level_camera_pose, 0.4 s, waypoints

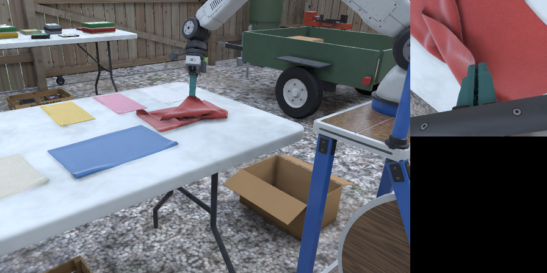R -39 347 1192, -5 91 -40, 7 40 91, 2. Camera 1159, 1 40 92, 100 -2 0
R490587548495591460507540591002

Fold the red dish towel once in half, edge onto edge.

R494590569492584446513554583004
